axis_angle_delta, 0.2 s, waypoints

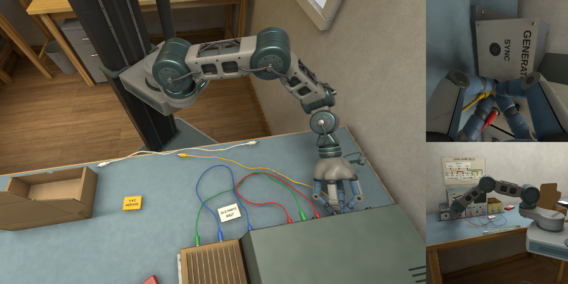R 813 -52 64, 64 -59 -49, -23 -76 62, 9, tips 0 -18 156, 11 0 152, 0 10 152, -18 0 155. Base. Camera 606 -381 664, -33 41 -85, 79 61 -1

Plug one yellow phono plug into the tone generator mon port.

position: 0.3 -0.4 0.0; rotation: 0.63 0.78 0.02 2.5; gripper: 0.0; thumb: 0.0 1.5 -0.8; index: -1.5 0.0 -1.1; middle: 0.0 -1.5 -1.1; ring: 2.3 0.0 -1.5
base: 0.0 0.0 0.0
